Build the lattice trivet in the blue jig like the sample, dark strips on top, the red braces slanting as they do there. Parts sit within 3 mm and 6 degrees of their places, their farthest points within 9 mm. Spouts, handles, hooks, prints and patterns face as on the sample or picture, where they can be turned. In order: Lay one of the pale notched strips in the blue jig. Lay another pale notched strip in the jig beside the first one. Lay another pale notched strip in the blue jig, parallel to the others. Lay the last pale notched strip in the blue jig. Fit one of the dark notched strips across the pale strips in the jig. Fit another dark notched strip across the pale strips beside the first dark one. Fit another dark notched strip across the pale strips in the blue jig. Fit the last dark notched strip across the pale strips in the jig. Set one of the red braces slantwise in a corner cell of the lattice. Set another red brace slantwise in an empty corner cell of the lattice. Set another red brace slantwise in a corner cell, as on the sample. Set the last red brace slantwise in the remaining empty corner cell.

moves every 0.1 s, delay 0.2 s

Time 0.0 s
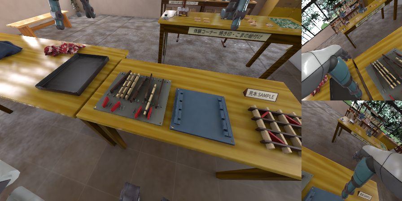C553 R570528354500600500534500594119t521486652i530630654m506630655e639517256 L433530359499600500466500406119t521514652i530370654m506370654e340541292 E519552

hold
B495502501
B483507504
B468512507
B459516509
B458516509
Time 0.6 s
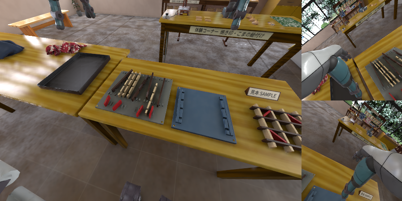C553 R569529354500600499534501594119t521486652i530630654m506630655e639517256 L433530359499600499466499406119t521514652i530370654m506370654e340541293 E519552

B465513507
B480507504
hold
hold
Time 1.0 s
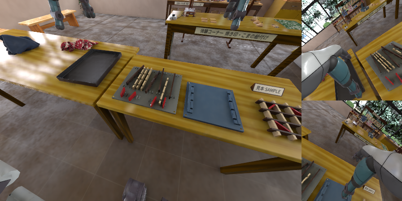C552 R569527354501600501534499594119t521486652i530630654m506630655e641517258 L433530359500600500466500406119t521514652i530370654m506370654e343541295 E519552

hold
hold
hold
hold
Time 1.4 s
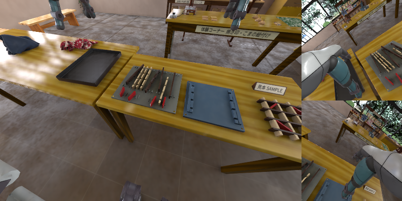C553 R570528354500600500534500594119t521486652i530630654m506630655e638517255 L433530359499600500466499406119t521514652i530370654m506370654e340541291 E519552

hold
hold
hold
hold
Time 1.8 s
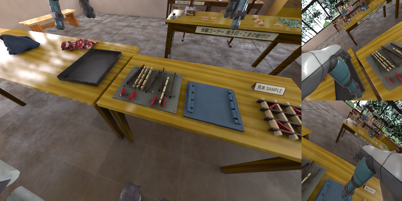C553 R569528354500600500534500594119t521486652i530630654m506630655e639517256 L433530359499600500466500406119t521514652i530370654m506370654e340541292 E519552

E497500
E481500
E451500
E417500
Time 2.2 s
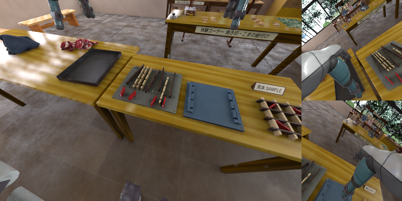C553 R569528355500600500533500594119t521486652i530630654m506630655e639517257 L432530358499600500466500406119t521514652i530370654m506370654e340541291 E519552

E387500
E368500
E365500
E377500
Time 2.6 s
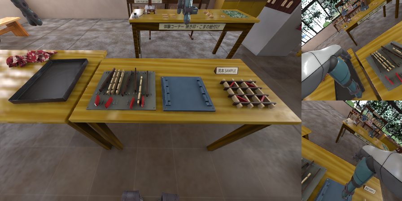C553 R521528371500600500499500600119t521486652i530630654m506630655e620517304 L391530328499600500501500400119t521514652i530370654m506370654e328541233 E499552

E403500
E439500
hold
hold
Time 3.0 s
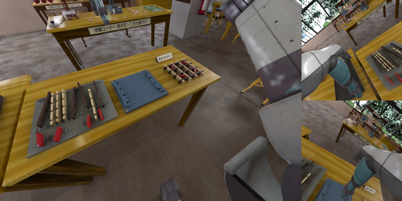C553 R448528365500600500451500587119t521486652i530630654m506630655e568517353 L356530264500600499549500413119t521514652i530370654m506370654e346541151 E470552

hold
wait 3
E501500
E516500
E545500
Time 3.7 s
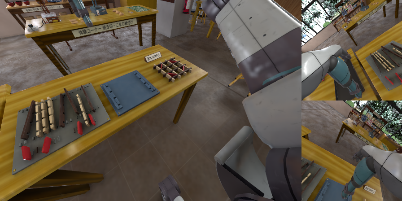C553 R439528361500600500445500584119t521486652i530630654m506630655e559517358 L354530255500600499555500416119t521514652i530370654m506370654e351541141 E466552

E579500
E605500
E613500
E601500
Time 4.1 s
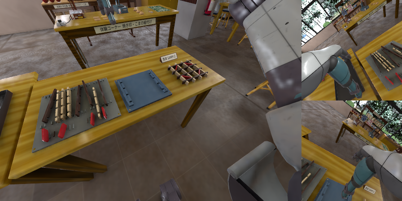C553 R467528370500600500463500593119t521486652i530630654m506630655e584517343 L362530283500600499537500407119t521514652i530370654m506370654e337541172 E478552

E570500
hold
hold
hold
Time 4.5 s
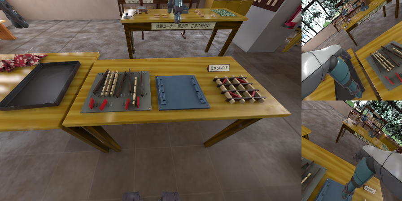C553 R525528371500600500502500600119t521486652i530630654m506630655e622517300 L395530331499600500497500400119t521514652i530370654m506370654e328541239 E501552

hold
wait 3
Li499500500m500503500
Li497500500m500524497
Li494500500m501557479
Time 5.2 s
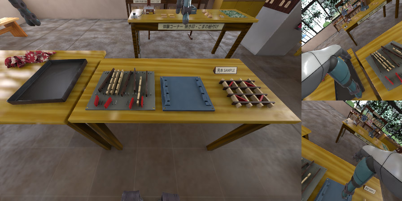C553 R530528370500600500506500600119t521486652i530630654m506630655e624517296 L398530335499600500494500400119t521514652i530370654m506370654e328541244 E503552

Li493500499m502566451
Lm502544447
Lm502516464
Lm501503486
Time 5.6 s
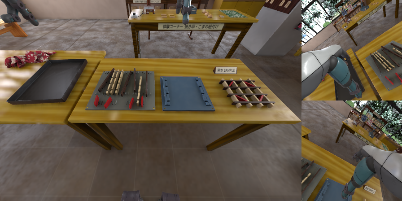C553 R530528370500600500506500600119t521486652i530630654m506630655e624517296 L398530335499600500494500400088t522514652i523373654m507438617e328541244 E503552

Lm500501495
Lt500499500i500501500
R510503495 L506498500500502500500t500496501i500504501
R524506488 L515495500500504500500t500493501i500506500
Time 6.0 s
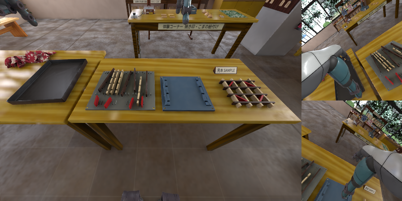C553 R530528370500600500506500600119t521486652i530630654m506630655e624517296 L398530335499600500494500400083t522514652i522375654m508446593e328541244 E503552

R536508482 L530496501500507500500t500491501i500506499
R542509479 L544500501500511500500t500490501i500507499
R543510479 L551507501500514501500t499490500i499508499
R542511480 L553512501499516501500t499490500i499509500
